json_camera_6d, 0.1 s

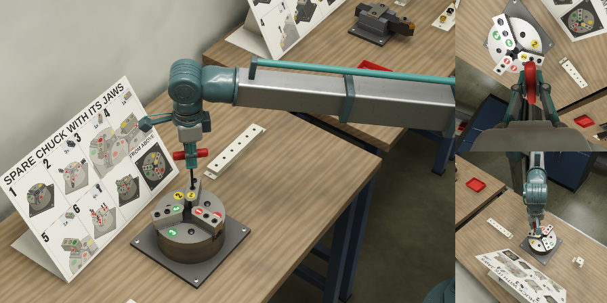R -83 16 1602, 1 70 72, -16 -71 69, 14. Base. Camera 1390, -1 -70 -72
{"arm": {"position": [-0.083, 0.016, 1.602], "rotation": [-0.986, 0.124, -0.109, -0.165, -0.707, 0.687], "gripper": 0.014}, "base": [0.000, 0.000, 0.000]}

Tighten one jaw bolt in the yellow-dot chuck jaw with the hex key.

{"arm": {"position": [-0.083, 0.014, 1.600], "rotation": [-0.986, 0.130, -0.106, -0.167, -0.706, 0.688], "gripper": 0.000}, "base": [0.000, 0.000, 0.000]}
